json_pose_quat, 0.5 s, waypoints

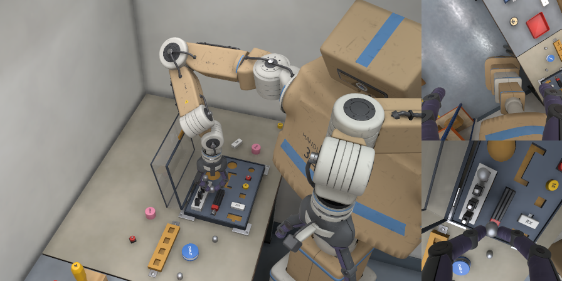R 156 -376 110, 0 0 -100, -80 60 0, 13, tips 0 -15 146, 0 15 146. L 377 143 581, 2 0 -100, 0 -100 0, 126, tips 0 75 146, 0 -74 147. Base. Camera 766 337 1275, -46 -53 -71, -75 66 -1
{"right": {"position": [0.156, -0.376, 0.110], "rotation": [0.002, -0.448, 0.894, -0.001], "gripper": 0.013, "thumb": [0.000, -0.015, 0.146], "index": [0.000, 0.015, 0.146]}, "left": {"position": [0.377, 0.143, 0.581], "rotation": [0.002, 1.000, 0.000, 0.009], "gripper": 0.126, "thumb": [0.000, 0.075, 0.146], "index": [0.000, -0.074, 0.147]}, "base": [0.000, 0.000, 0.000]}

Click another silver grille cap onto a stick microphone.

{"right": {"position": [0.146, -0.432, 0.101], "rotation": [0.001, -0.448, 0.894, -0.001], "gripper": 0.000, "thumb": [0.000, -0.006, 0.142], "index": [0.000, 0.000, 0.141]}, "left": {"position": [0.378, 0.143, 0.581]}}
